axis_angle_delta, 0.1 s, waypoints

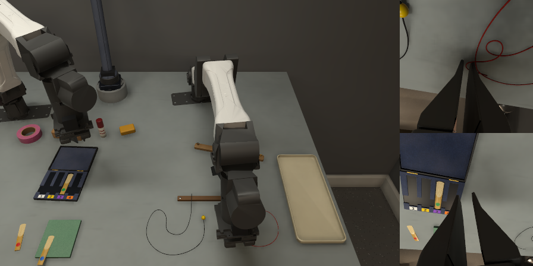R 318 -52 100, 12 3 -99, -23 97 0, 14. L 590 287 13, 28 0 -96, 6 100 2, 8. Camera 932 160 656, -72 11 -68, 16 99 0

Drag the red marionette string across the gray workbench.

right position: 0.0 0.1 0.0; rotation: 0.85 0.50 -0.20 0.5
left position: -0.1 0.0 0.2; rotation: 0.03 -0.97 -0.24 0.1
